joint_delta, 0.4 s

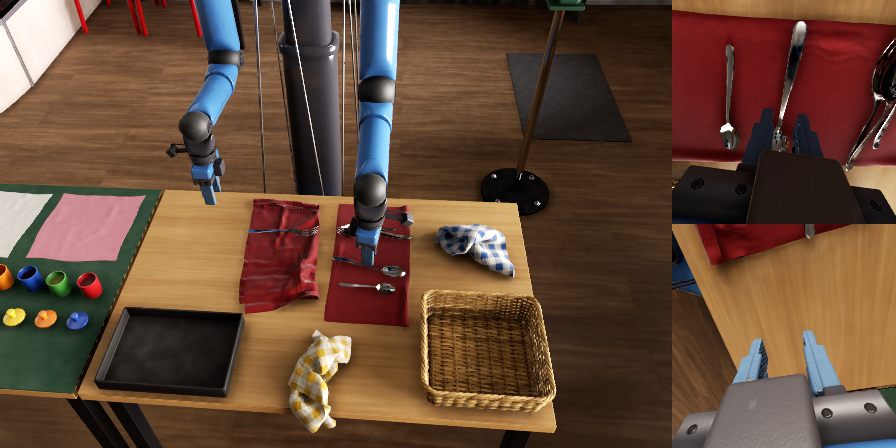R joints 0 -16 113 0 -97 -90, 339 -215 90, 0 0 -100, 100 0 0, 41. L joints 0 10 79 0 -89 -98, 493 217 49, -1 -1 -100, -99 14 0, 24. Torso joints 786. Base. Camera 1457 268 1156, -69 -9 -72, -10 99 -3

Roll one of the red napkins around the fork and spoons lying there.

L499501493499507501500 B500500500
